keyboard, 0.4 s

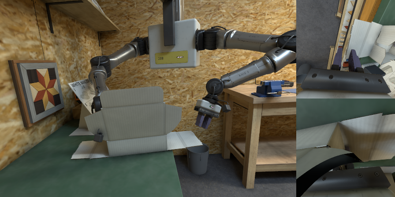R -172 319 611, 1 99 16, -100 2 -9, 2. L 221 286 668, -38 90 -21, -91 -41 -8, 20. Base. Camera 343, -1 22 97, 100 6 0

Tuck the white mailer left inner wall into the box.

R> a2 f1 l6 x2 L> a10 f20 s4
